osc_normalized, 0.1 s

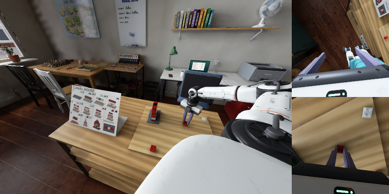R 231 -651 43, 0 -1 -100, -99 11 0, 25. L 358 257 494, 0 0 -100, 0 -100 0, 128. Base. Head -49 33. Camera 128 -67 596, 55 -64 -55, -76 -65 0

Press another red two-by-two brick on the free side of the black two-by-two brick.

[0.000, 0.000, 0.000, 0.000, 0.000, 0.000, 1.00, 0.000, 0.000, 0.000, 0.000, 0.000, 0.000, -1.00, 0.000, 0.000, 0.000, 0.000, 0.000]
